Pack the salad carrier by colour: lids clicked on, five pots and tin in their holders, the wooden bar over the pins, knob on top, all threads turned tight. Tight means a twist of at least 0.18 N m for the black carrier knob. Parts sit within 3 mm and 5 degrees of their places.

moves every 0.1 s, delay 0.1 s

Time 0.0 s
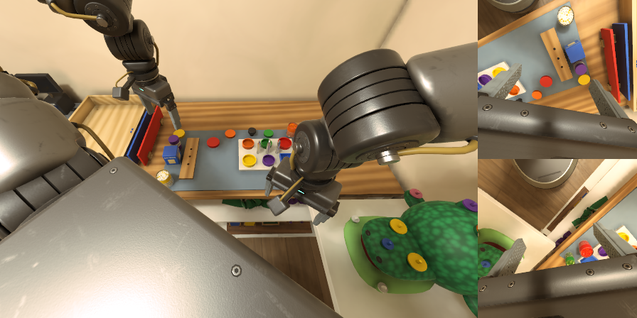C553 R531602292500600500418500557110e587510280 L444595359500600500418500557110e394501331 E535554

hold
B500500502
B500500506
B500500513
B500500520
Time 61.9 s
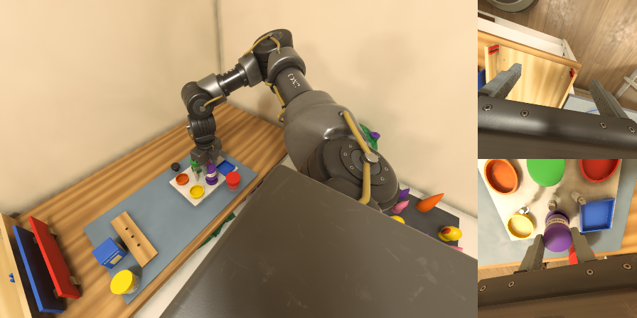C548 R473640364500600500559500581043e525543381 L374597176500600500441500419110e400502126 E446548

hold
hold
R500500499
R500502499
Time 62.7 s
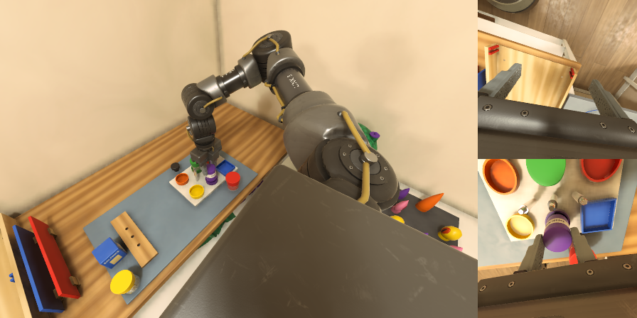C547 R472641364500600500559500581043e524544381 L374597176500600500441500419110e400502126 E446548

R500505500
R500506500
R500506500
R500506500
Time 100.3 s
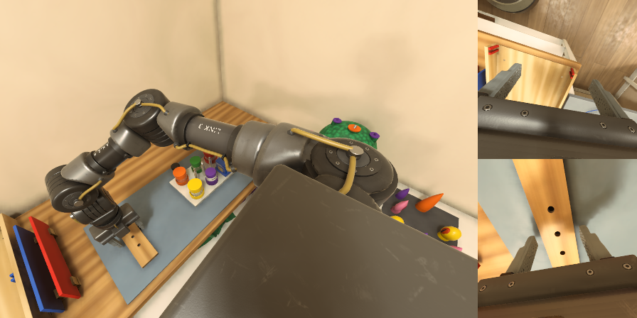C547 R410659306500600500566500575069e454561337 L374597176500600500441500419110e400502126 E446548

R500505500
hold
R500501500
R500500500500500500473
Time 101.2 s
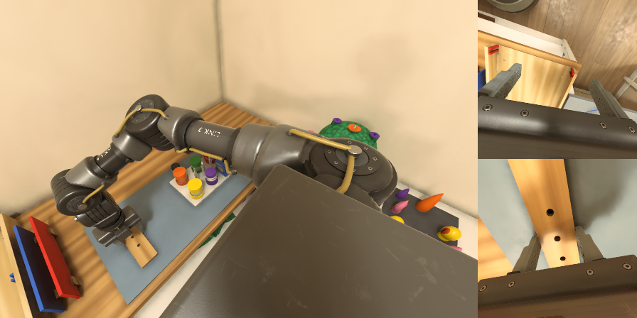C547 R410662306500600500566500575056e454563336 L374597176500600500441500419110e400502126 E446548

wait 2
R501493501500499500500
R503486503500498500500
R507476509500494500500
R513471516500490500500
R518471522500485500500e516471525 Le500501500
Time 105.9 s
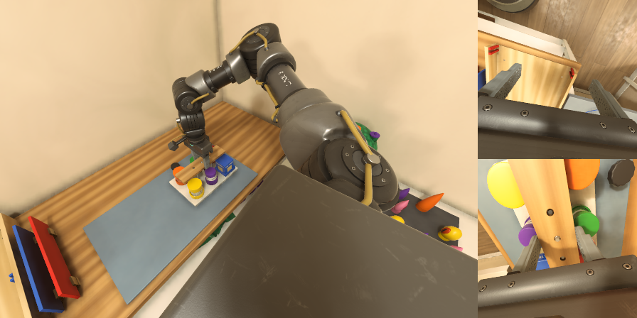C547 R464640372500600500425500566056e516540379 L374597176500600500441500419110e400502126 E446548

R500504500
hold
R500500500
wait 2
R500500500500500500510
hold
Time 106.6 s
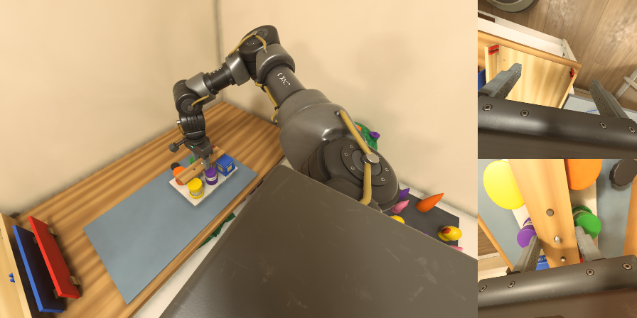C547 R464642372500600500425500566056e516542379 L374597176500600500441500419110e400502126 E446548

hold
hold
hold
hold
hold
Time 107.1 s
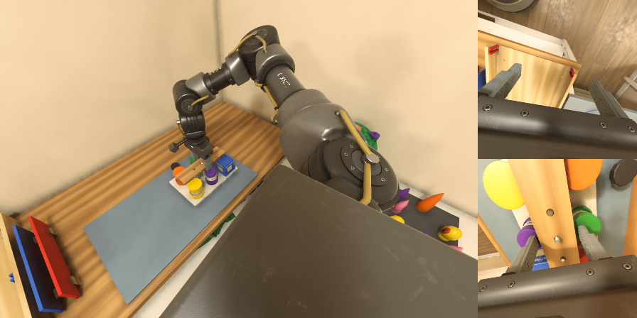C547 R463642372500600500425500566066e516542379 L374597176500600500441500419110e400502126 E446548

hold
R500492500
R497484501
R483475504500501500500
R469473508500502500485
R452481512500504500500
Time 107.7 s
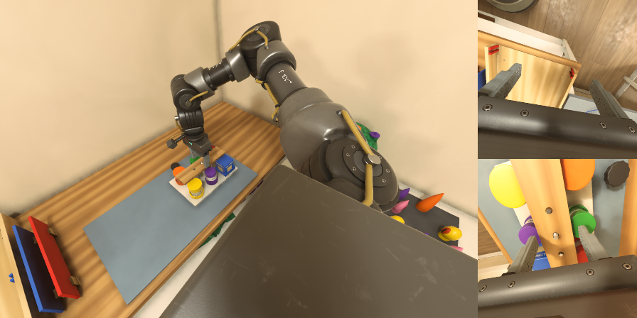C548 R461637373500600500425500566066e515539379 L373597176500600500441500419110e400502126 E446548

R445496515500505499500
R442511516500505500500
R447521515501505500500
R462531511501504500500
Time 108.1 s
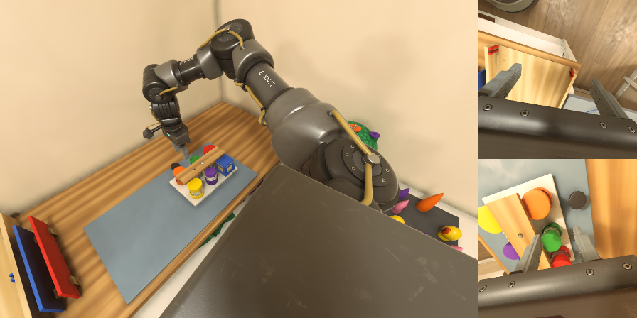C547 R441633378500600499429501570051e497538373 L374597176500600500441500419110e400502126 E446548

R477537507
R491533504
R498523501
R500511500
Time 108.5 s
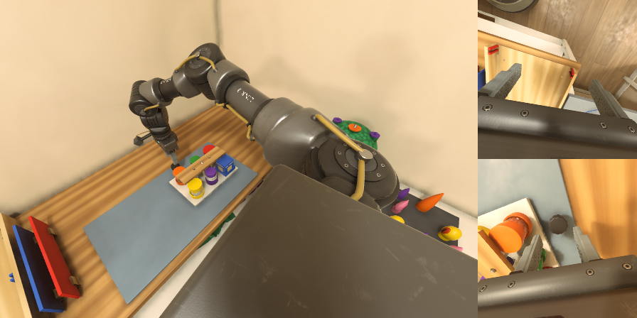C547 R430646381501600500432501573051e483549366 L374597176500600500441500419110e400502126 E446548

hold
hold
hold
R501507500
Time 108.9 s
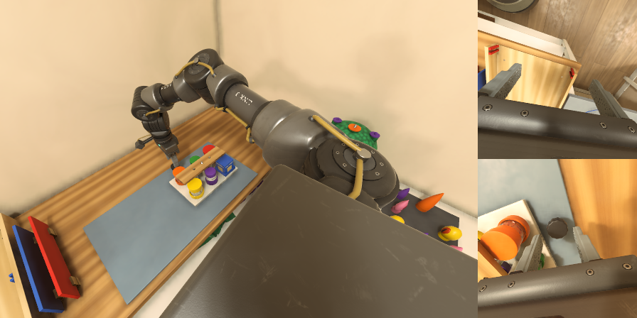C547 R430648381500600500432500573051e483551366 L374597176500600500441500419110e400502126 E446548

R501514500
R501520500
R499518501
R500515500
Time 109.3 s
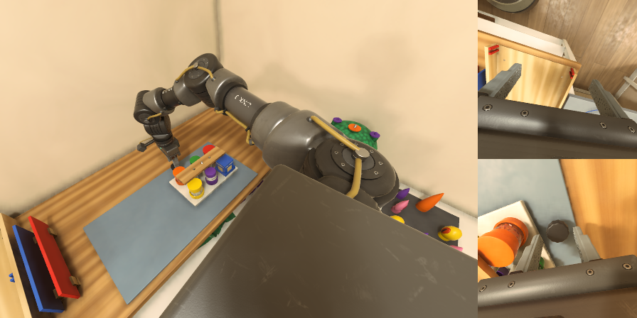C547 R430652381500600500432500573051e482554366 L374597176500600500441500419110e400502126 E446548

R500509500
hold
R501501500
hold
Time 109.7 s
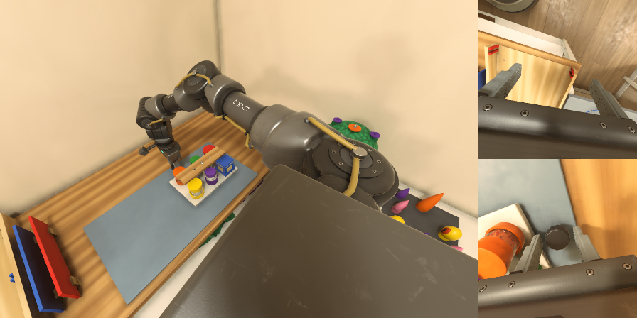C547 R430657381500600500432500573051e481557365 L374597176500600500441500419110e400502126 E446548

R500500500500500500477
hold
hold
hold
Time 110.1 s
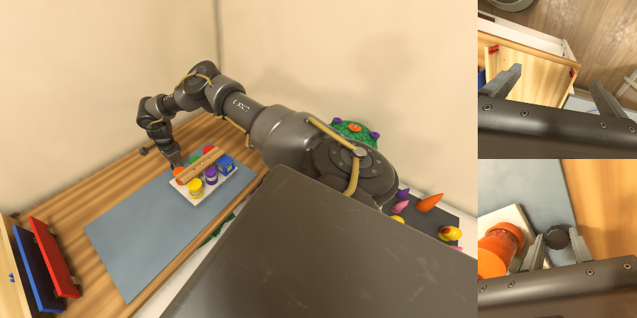C547 R430657381500600500432500573038e481557365 L374597176500600500441500419110e400502126 E446548

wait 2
R501494500
R501486500
R503473499
R507463498500499500500
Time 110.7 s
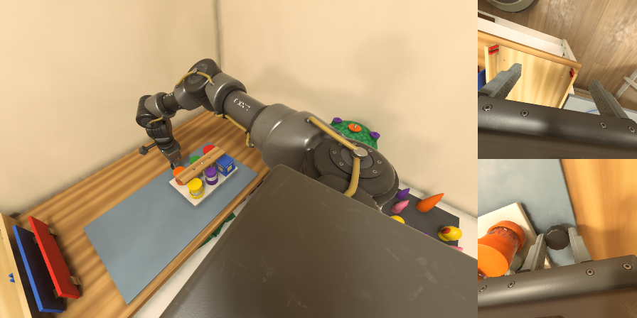C548 R430656381500600500432500573036e482555366 L374597176500600500441500419110e400502126 E446548

R515456496500497500500
R524455494499496500500
R534462491499494500500
R542470489499493500500e543473516
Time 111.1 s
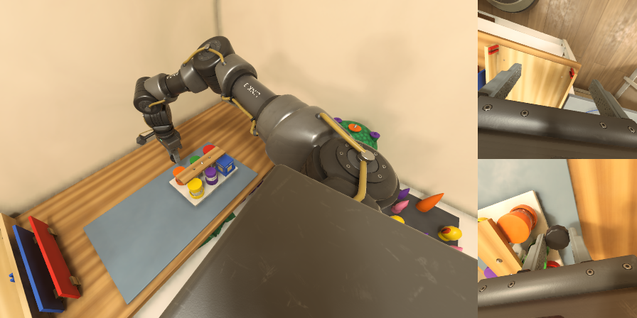C547 R434642380500600501430499571036e491543370 L374597176500600500441500419110e400502126 E446548

R547479487500492500500
R548484487500492499500
R544492488499492499500
R536496490499493499500
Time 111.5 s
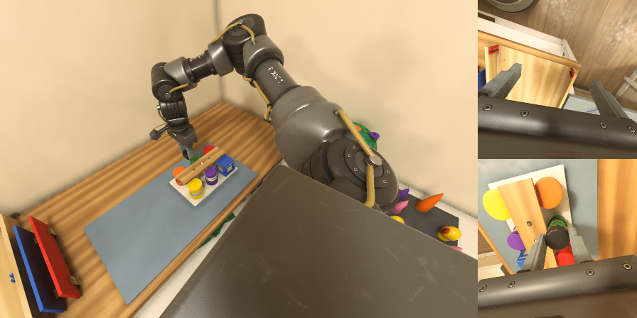C547 R452630375499600501422499563036e508535376 L373597176500600500441500419110e400503126 E446548

R524503493
R513505497500498500500
R505505499500499500500
R502502499
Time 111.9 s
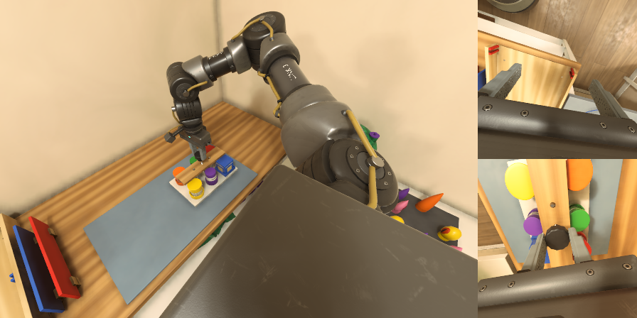C547 R463630372500600500418500558036e518535379 L373597176500600500441500419110e400503126 E446548

hold
hold
hold
hold
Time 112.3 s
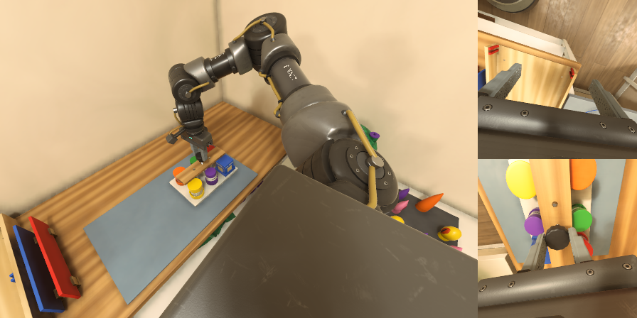C547 R464631372500600500418500557036e518535379 L374597176500600500441500419110e400503126 E446548

R500502500
R500504500
R500506500
R500506500
R500506500
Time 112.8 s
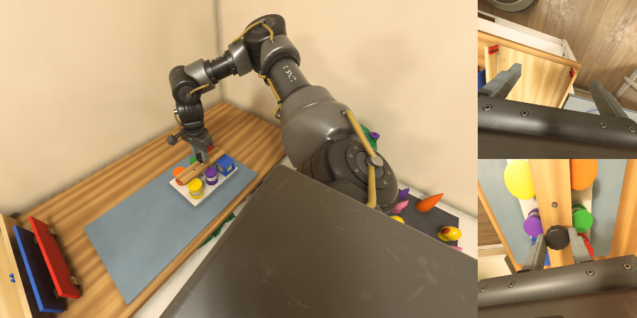C547 R464632372500600500418500557036e518536379 L374597176500600500441500419110e400503126 E446548

R500505500
hold
hold
hold
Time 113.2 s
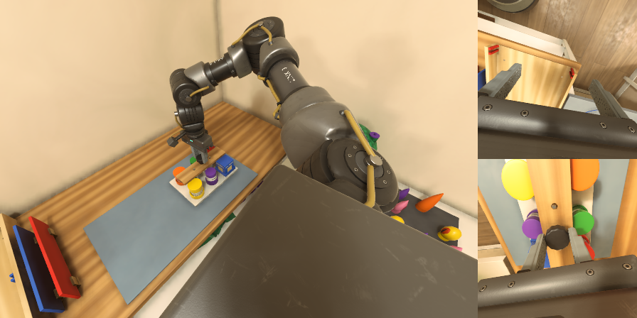C547 R464634372500600500418500557036e518537379 L374597176500600500441500419110e400503126 E446548

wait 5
R501501500500521500500
R501501500500543500500
R501502500500556500500
R501502500500557500500
